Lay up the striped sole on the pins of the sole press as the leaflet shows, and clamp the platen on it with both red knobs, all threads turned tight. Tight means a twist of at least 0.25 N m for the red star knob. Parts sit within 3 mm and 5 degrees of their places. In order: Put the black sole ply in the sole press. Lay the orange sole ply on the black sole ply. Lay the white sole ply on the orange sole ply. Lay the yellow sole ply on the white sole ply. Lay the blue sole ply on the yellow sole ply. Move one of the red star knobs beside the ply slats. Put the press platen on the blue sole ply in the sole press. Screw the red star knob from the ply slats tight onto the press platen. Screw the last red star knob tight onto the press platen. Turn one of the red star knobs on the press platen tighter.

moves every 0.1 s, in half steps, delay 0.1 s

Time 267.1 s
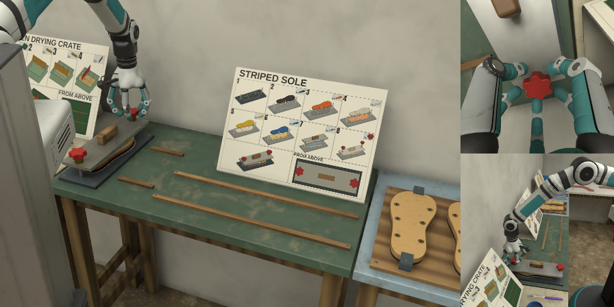C532 R420670593499600500487500599052t500466647i533490646m520528646r480527647l468489646e409545512

R501498497502398499500
R499498498502398499500
R501498497500398500500
R501498497500398500500
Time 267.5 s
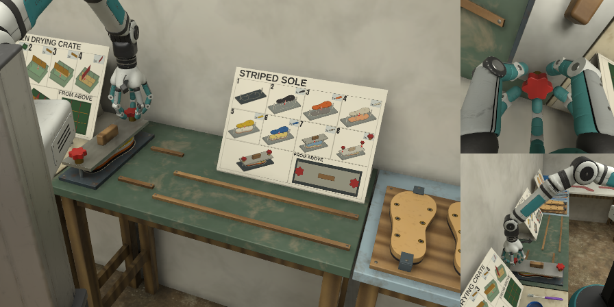C532 R420670593500600500422500563052t500466647i532490646m520527646r480527647l468489646e409545512

R501498497500398500500
R499496498500398500500
R499498498500398500500
R501498497500398500500
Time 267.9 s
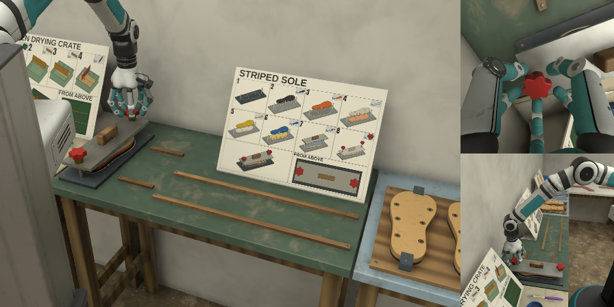C532 R420670592500600499402500482052t500466647i532490646m520527646r480527647l468489646e409545512

R501498497500398500500
R500498500503398501500
R500498500503398501500
R501498497500402500500
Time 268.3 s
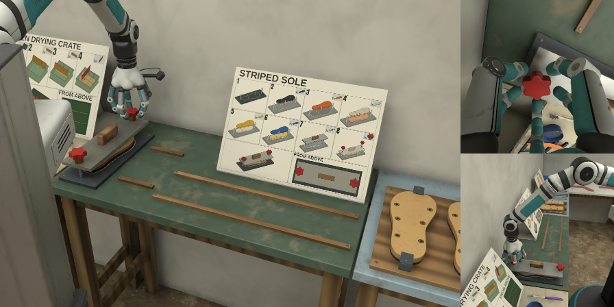C532 R420670593500600500434500425052t500466647i532490646m520527646r480527647l468489646e409545512

R501498497500428500500
R499498498500458500500
R501496497502482499500
hold
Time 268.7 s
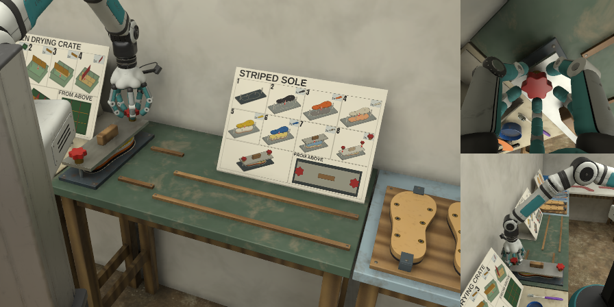C532 R420670593500600500466500406052t500466647i532490646m520527646r480527647l468489646e409545512

R501498497500500500500
hold
hold
R499498498500502500500t500503499i499500500r502498499l501501500
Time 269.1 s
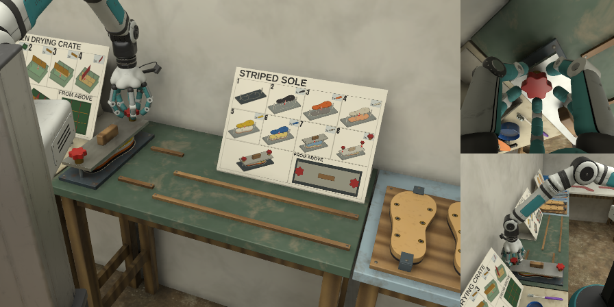C532 R420670593500600500466500406052t500466647i532490646m520527646r480527647l468489646e409545512

Rt500506499i496501500m497497500r504495499l504502500
R501498497500504500500
R501498497500508500500t500505500i496502500m497497500r503496500l504501500
R501498497500516500500t500499500i496502500m498496500r503497500l504501500
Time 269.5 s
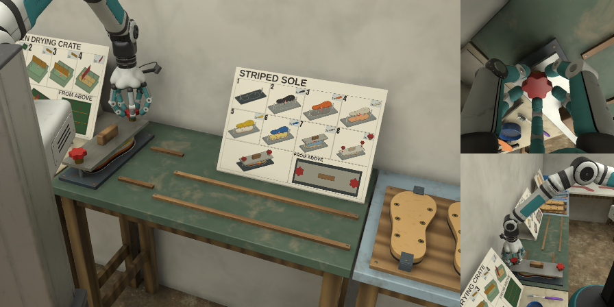C532 R420670593500600500463500407043t500470647i529491646m518525646r483523646l472491646e409545512

R501498497500528500500i496502500m498496500r503497500l504501500
R501498497500556500500i500499500m498496500r499500500l505501500
R501498497500580500500i501500500m497496500l500499500
R501498497500592500500t500504499i495502498m497497498r502495498l505501498
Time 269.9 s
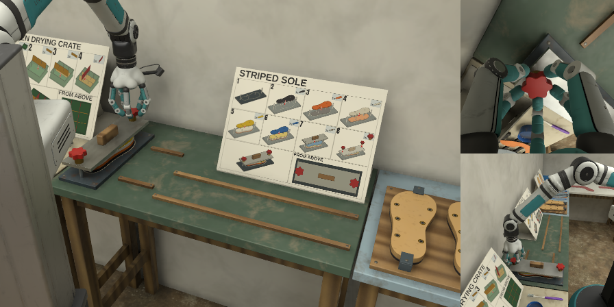C532 R420670593500600500430500428042t500468647i528490647m517521647r484523647l472492647e409545512

R501500497500594500500t500507498i490504496m495494496r506491496l510502496
R502500499500596500500t500510496i486504494m493491494r509488494l514504493
R502498499500596500500l514503494
R501498497500594500500i488503495r507489495
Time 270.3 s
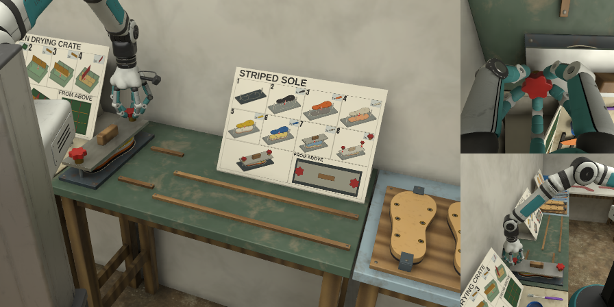C532 R420670593500600500400500491039t500470646i526492646m516520646r485522646l473493646e409545512

R501498497500594500500m492492495
R501498497500594500500l513501495
R501498497500594500500
R501498497500596500500
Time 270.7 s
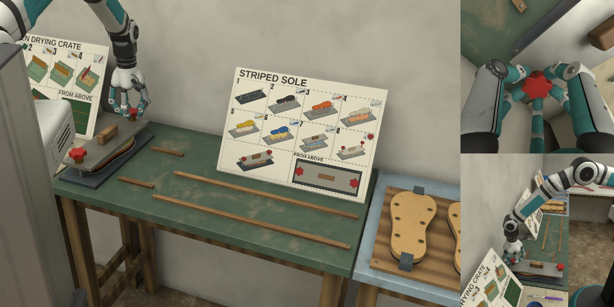C532 R420670593500600500418500557038t500470646i526492646m516521646r485521646l473493646e409545512

R501498497500592500500
R503498497500568500500
R503498497500540500500
R501498496500518500500
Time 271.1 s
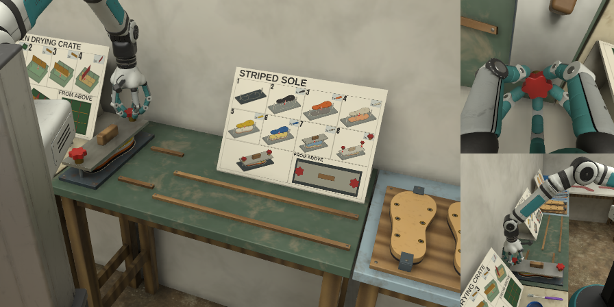C532 R420670593500600500457500590039t500470646i526492646m516521646r485521646l473493646e409545512

hold
hold
R501498497500510500500t500510496i487504494m491491494r508486493l516502493
R503498497500524500500t500512495i483505492m489488492r509484491l519502491
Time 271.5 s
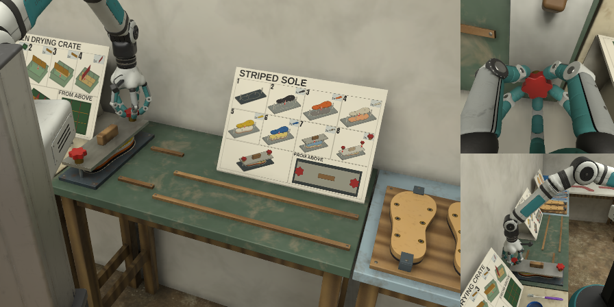C532 R420670593500600500462500592038t500470646i526492646m516521646r485521646l473493646e409545512

R503498495500538500500r510483491l519503491
R501498496500550500500
R501498496498556501500
R501498496498556501500
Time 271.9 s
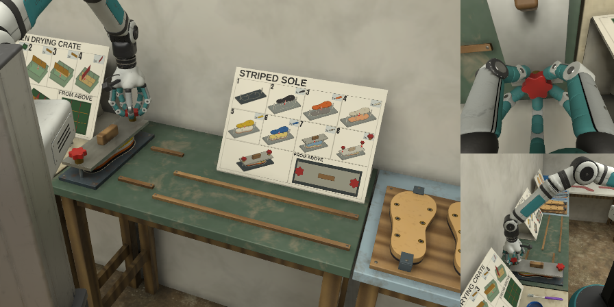C532 R420670593500600500495500600038t500471646i526492646m516520646r485521646l473493646e409545512

R501498496500556500500
R501498496500556500500
R501498496500556500500
R501498496500558500500m488488492r509483490l519501491
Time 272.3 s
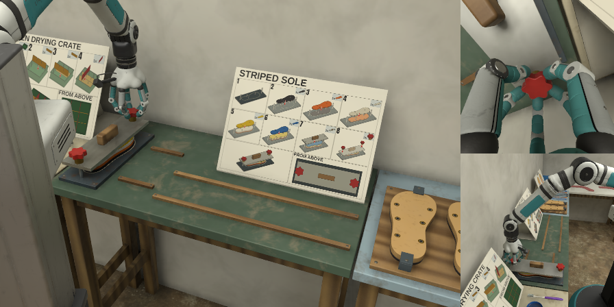C532 R420670593500600500536500593038t500471646i526492646m516520646r486521646l473493646e409545512

R501498496500558500500
R501498496500556500500
R501498496500556500500
R501498496500558500500
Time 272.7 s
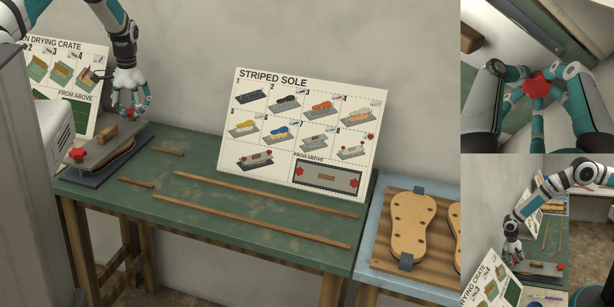C532 R420670593500600500571500571038t500471646i526491646m516520646r486521646l473493646e409545512

R501498496500558500500t500513495i483507492m487490493r508482491
R499498496500556500500
R499498496500546500500r507482491l519500492
R499498496500532500500
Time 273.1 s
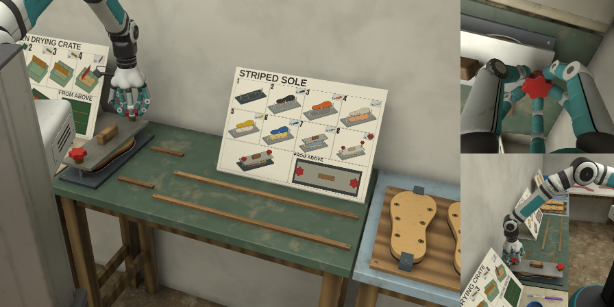C532 R420670593500600500592500539038t500471646i526491646m516520646r486521646l473494646e409545512

R499498496500518500500
Rl520499491
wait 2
Rt500506497i491504496m493495497r503490496l510500496
R499498496500500500500t500501500i499500500m500499500r500499500l501500500
R499498496500496500500t500499500i501500500m500501500r500501500l499500500
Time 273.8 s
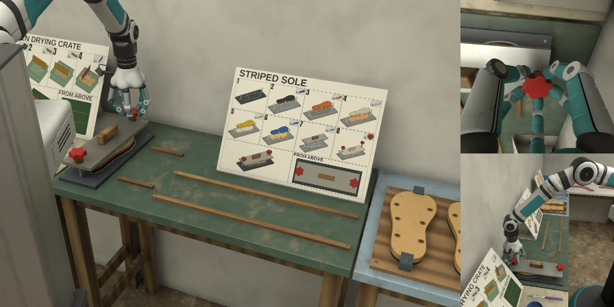C532 R420670593500600500595500532038t500470646i526491646m517520646r486522646l473494646e409545512

R499498496500492500500m500501500
R499500498500484500500t500499499i500500499r499500499l499499499
R501500497500472500500t500499500i500499500m500500499l499499500
R501498497500442500500t500496500i503498500m502502499r498503500l497498500
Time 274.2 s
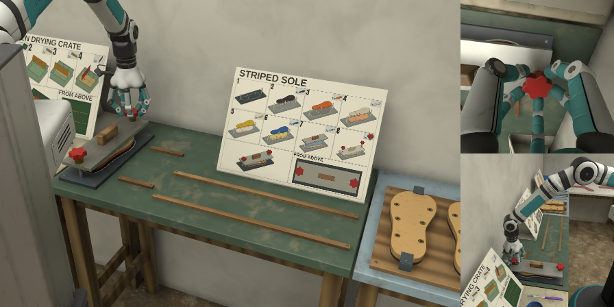C532 R420670593500600500591500540042t500469646i528492646m517522647r485523646l472493646e409545512

R499498498500414500500i503497500m503502499r498503500l497499500
R499498496500402500500t500498500m503502499
R501498497500398500500t500501500
R502496499500398500500i500501500m500500501
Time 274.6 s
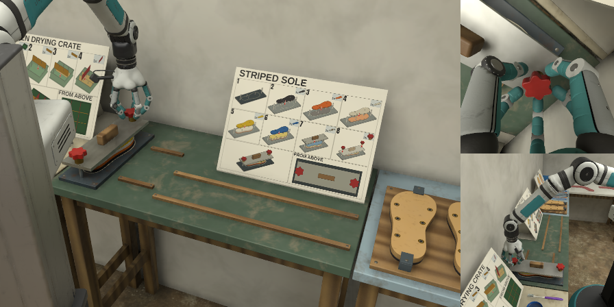C532 R420670592500600500550500586049t500465646i531489646m520524645r482526646l469492646e409545512

R499498498500398500500i500501500m500501501l499499500
R499498498500398500500i501501500m500502501r498501500
R501498497500398500500t500499500i501500500l499498500
R501498497500398500500m500502500
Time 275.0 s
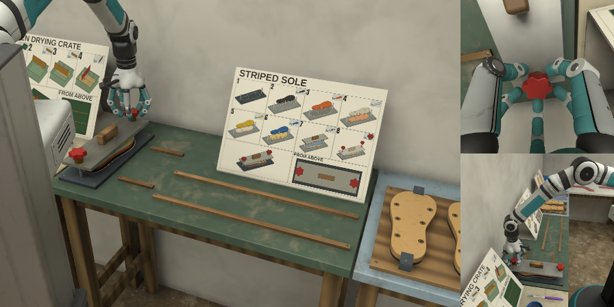C532 R420670593500600500477500597049t500467646i531490646m520526646r482526646l468491646e409545512

R501498497500400500500
R501498497500400500500
R501498497500398500500
R499498498500398500500
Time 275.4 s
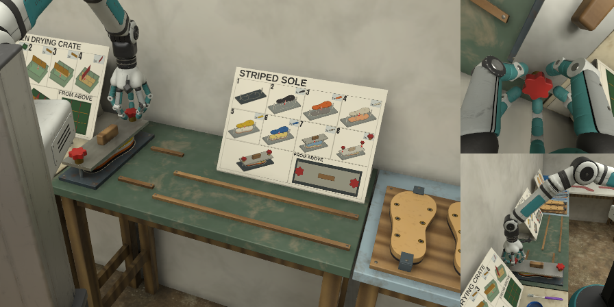C532 R420670593500600500416500555052t500466646i532490646m520527646r480527646l468490646e409545512

R500498500500398500500
R499498498500398500500
R501498497500398500500
R501496497500398500500
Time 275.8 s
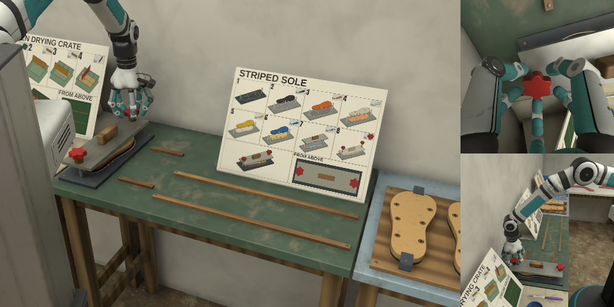C532 R420670593500600500402500482052t500466646i532490646m520527646r480527646l468490646e409545512

R501498497500398500500
R502498499502398499500
R500498500502404499500
R499496498500430500500
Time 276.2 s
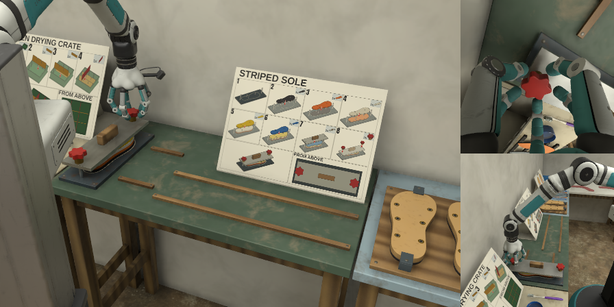C532 R420670593500600500441500419052t500466646i532490646m520527646r480527646l468490646e409545512

R499498498500458500500
R501498497500482500500
hold
hold
